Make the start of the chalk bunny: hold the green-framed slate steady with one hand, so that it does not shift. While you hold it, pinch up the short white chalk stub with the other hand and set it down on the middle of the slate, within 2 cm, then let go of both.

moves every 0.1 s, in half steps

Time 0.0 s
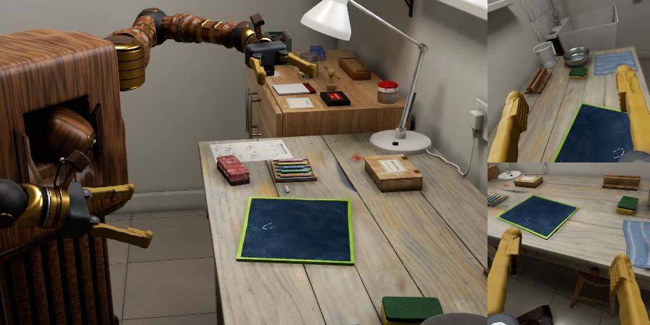C521 R454621501584532545535531412100e364548447 L519589595539518410408501460100e433581693

R497498504 L498500502
R497492506 L497492504
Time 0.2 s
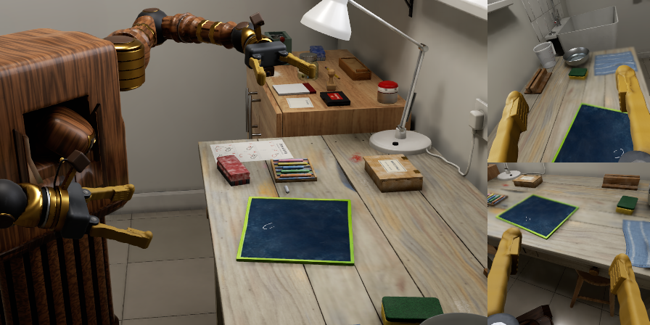C521 R454621502584532545536531412100e364548447 L519589595539518410408501460100e433581693

R497480506e509496495 L497480504e539472496
R497464506e511480496 L497464504e537456495
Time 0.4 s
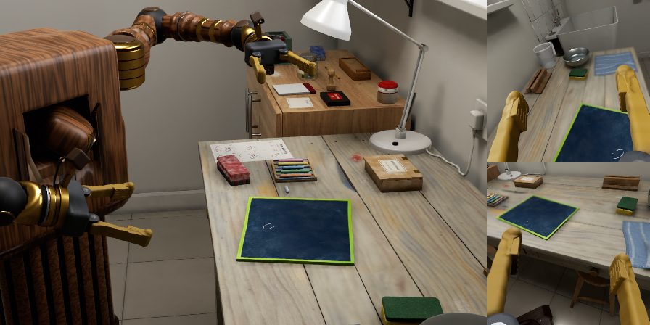C521 R454620502584532545536531412100e364548447 L519587595539518410408501460100e433580693

R497454506e513470494 L497456504e539446496
R497460506e511474494 L497460504e539450496
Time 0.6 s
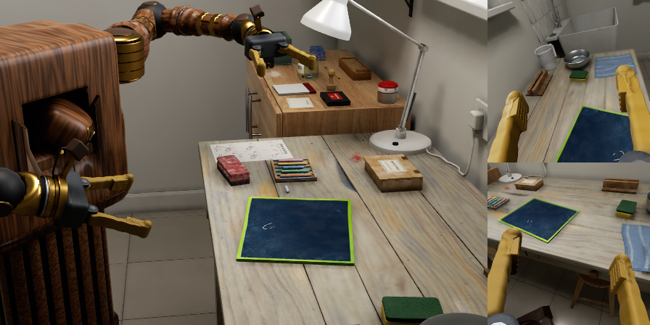C521 R454616502584532545536531412100e364544447 L519583595539518410408501460100e433576693

Le537464495
hold
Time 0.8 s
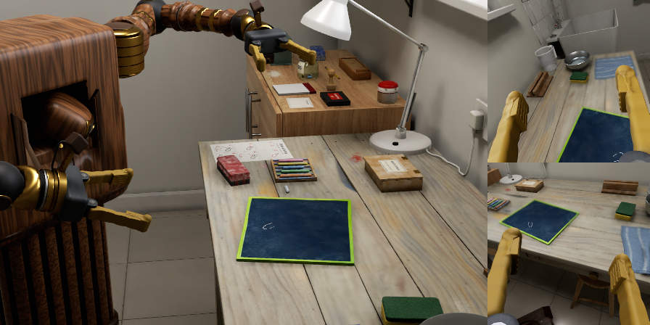C521 R454614502584532545536531412100e364541447 L519581595539518410408501460100e433574693

hold
hold
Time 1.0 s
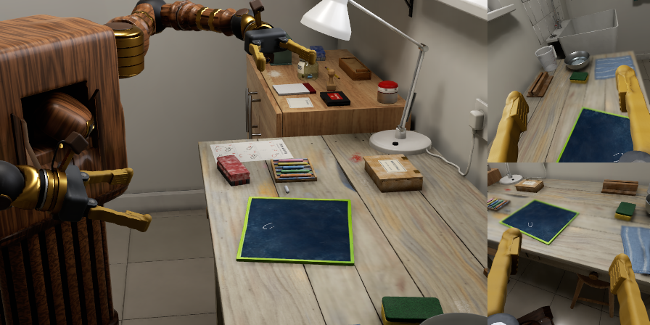C521 R454614502583532545536531412100e364541447 L519581595539518410408501460100e433573693

hold
E467500
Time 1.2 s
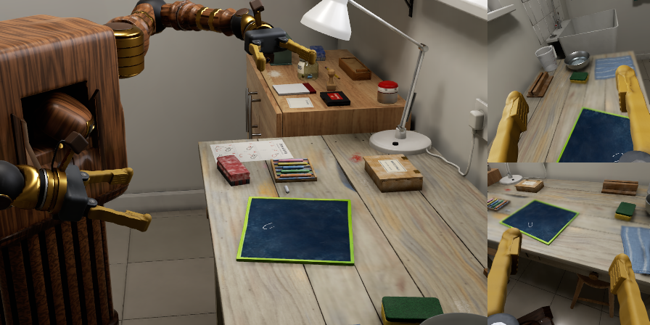C521 R454614502584532545536531412100e364541447 L519581595539518410408501460100e433573693

hold
hold
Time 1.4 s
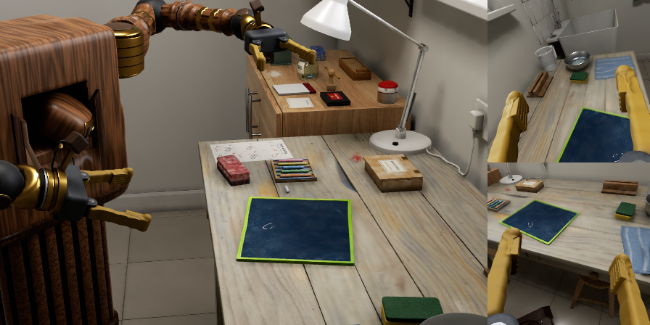C521 R454614502584532545536531412100e364541447 L519581595539518410408501460100e433573693

hold
hold
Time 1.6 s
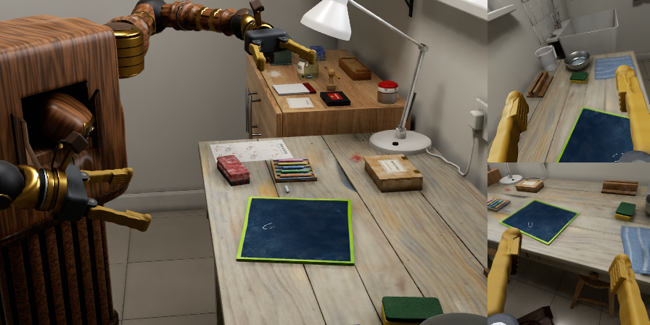C521 R454614502584532545536531412100e364541447 L519581595539518410408501460100e433573693

hold
R500500508498498500500 L498502504500498502500
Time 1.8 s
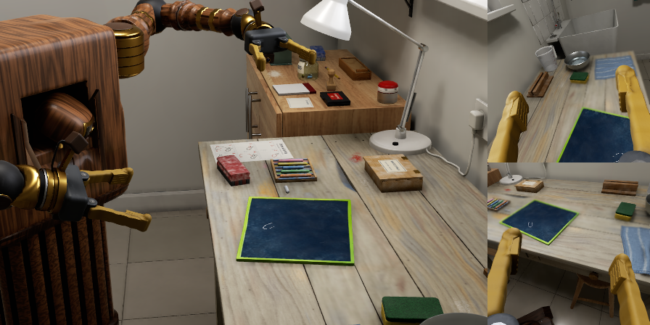C521 R454614502584532545536531412100e364541447 L519581595539518410408501460100e433573693

R513508522492492502500 L498522514506492508500
R531520541484486505500 L497548526511484518500
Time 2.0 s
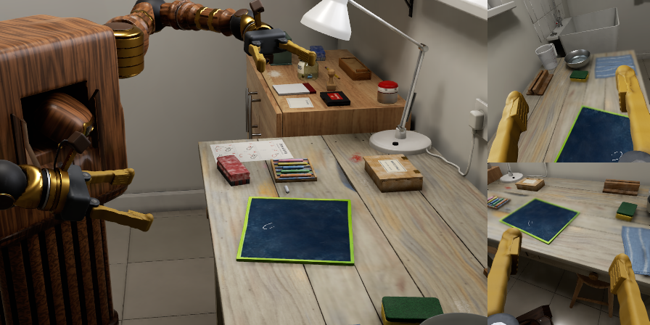C521 R455615503582533546537529412100e365541447 L519583596541520411409499458100e433572693

R548530560480482507500 L497570538517476527500
R558536572478480507500 L498584546519470531500
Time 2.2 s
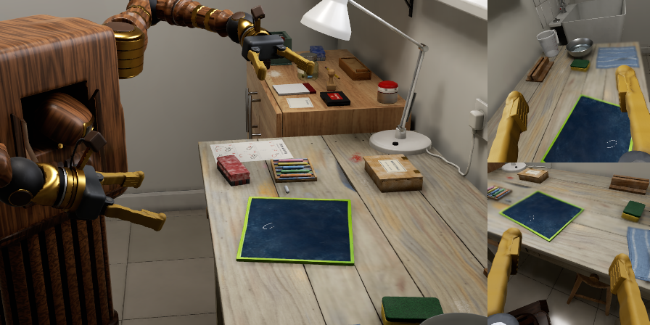C521 R459617507579538548541525412100e373538451 L519589599545527415413494452100e430568692

R562540576478478507500 L496590548521468531500
R561544578480478507483 L496592550521466531500
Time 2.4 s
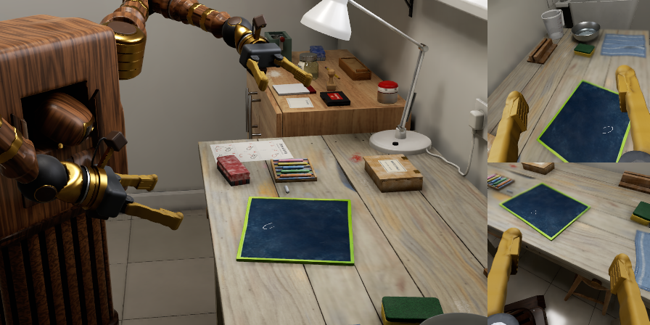C521 R465621513575543550546520414100e384537456 L519596602550536421418490444100e428562691

R563544578480478507500 L496594550519464531500
R561546578480476505467 L496594550519464529500
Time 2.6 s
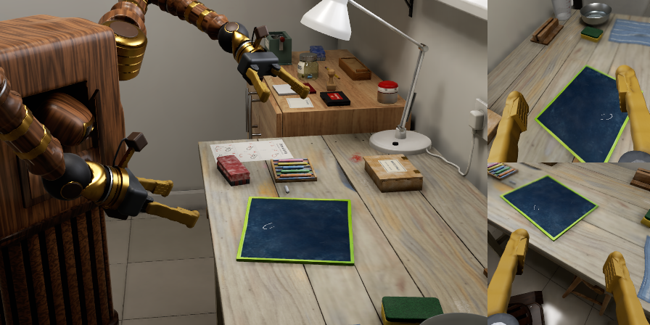C521 R470625519571547552551516416077e393537461 L519604606554544429425486435100e428555690

R561546578480476505500 L496594550519464527500
R557548578482476505483 L496594552519462527487
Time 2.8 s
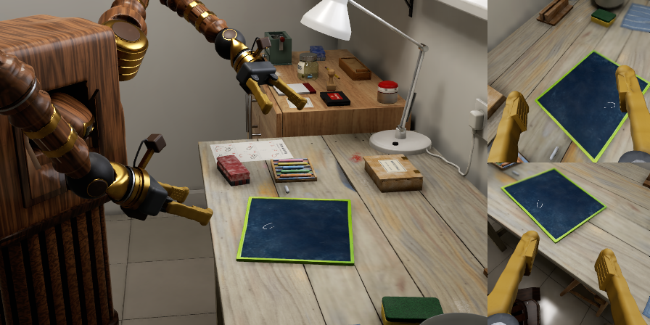C521 R476629525566551554557512419063e401538467 L519612609557552437433484427100e430549688

R555550580482476505500 L494594550519460525500
R553554580482474507477e564590512 L496594550517460525475e622430442
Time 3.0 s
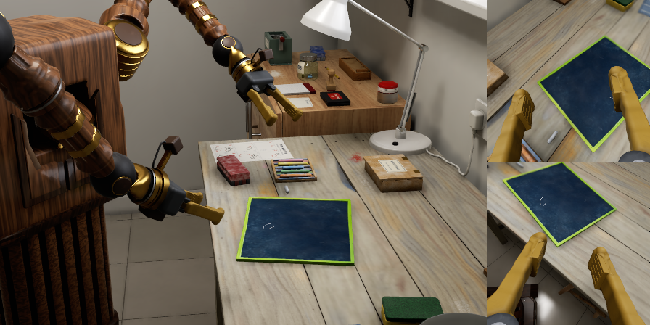C521 R481633531562555556562509422047e407541472 L519620613560559446443483419084e435543685

R551556580482474505500e554614496 L496594550517460523500e632446440
R549558580484474505476 L496594548517458523483e636466442
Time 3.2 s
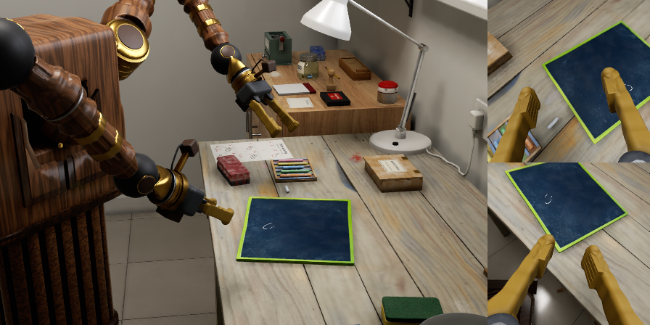C521 R486638537556559558568507427030e413546475 L519627616561565455454484413069e442538681

R550562572484474505500 L498594548517458521500e636488444
R550564564482476503477 L496594548517456519483e632510448
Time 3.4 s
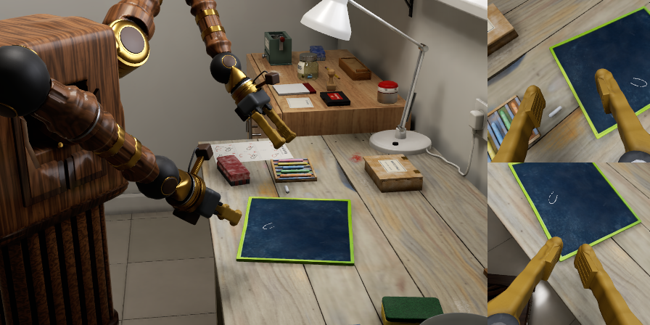C521 R490643543550563560574505432013e417555475 L519635620562571466466485407057e450537678

R548570552482476503500 L498594548517456517500e628534454
R542574549482476503500 L501594544518456515500e617554464
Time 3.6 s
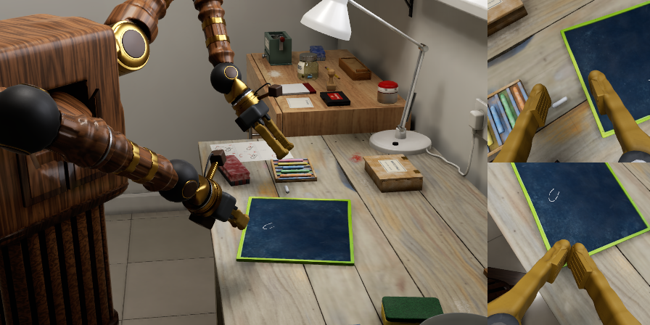C521 R495649547546566559578502437000e419568474 L519643623562575477478488403046e459538675

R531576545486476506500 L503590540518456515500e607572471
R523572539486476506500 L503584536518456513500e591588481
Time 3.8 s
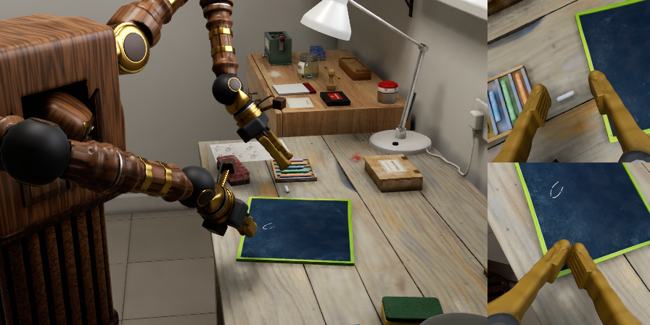C521 R498655551540570559582501443000e421580476 L520650626561578488491492401046e467542673

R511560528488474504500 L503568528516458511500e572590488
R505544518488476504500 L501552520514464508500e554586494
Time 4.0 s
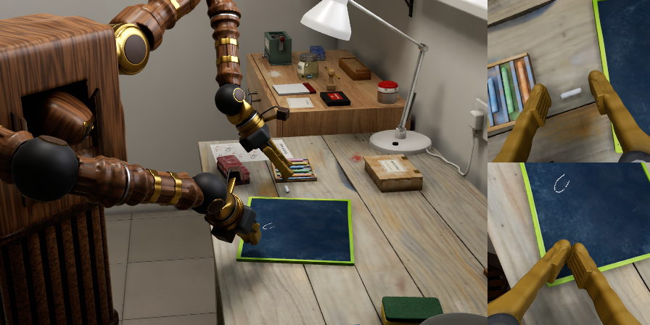C521 R499660553535572560586501449000e422589480 L521656628559580499503496400046e472548672

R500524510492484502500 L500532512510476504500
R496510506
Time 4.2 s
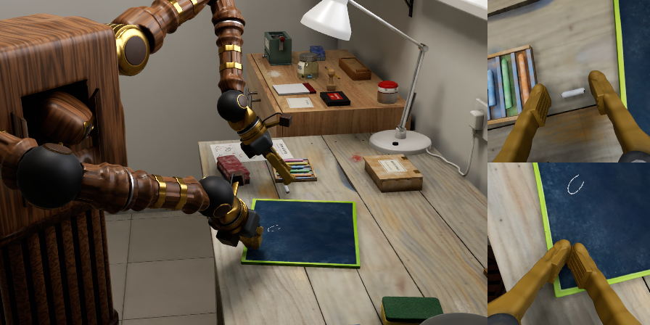C521 R500663553531574560589500454000e422592482 L521659628558581505510499400046e475553672

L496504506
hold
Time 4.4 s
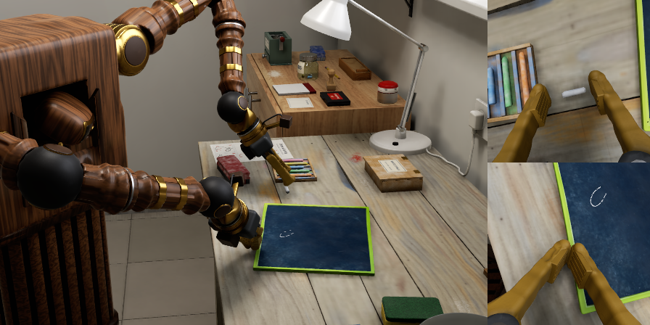C521 R500663554531574560589500454000e422593483 L521659628558581506511500401046e476554672

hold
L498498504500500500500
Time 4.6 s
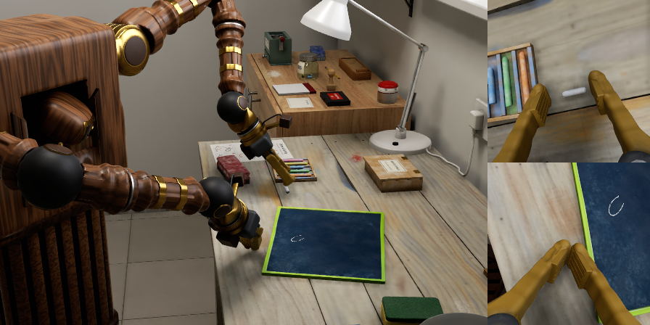C521 R500663554531574560589500454000e423593483 L521659628558581506511500401046e476554672

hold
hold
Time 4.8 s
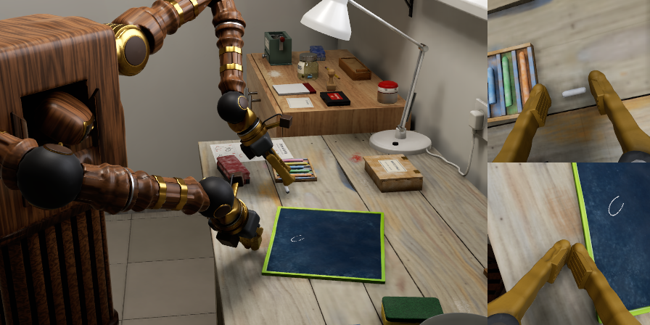C521 R500663554531574560589500454000e423593483 L521659628558582506511500401046e476554672

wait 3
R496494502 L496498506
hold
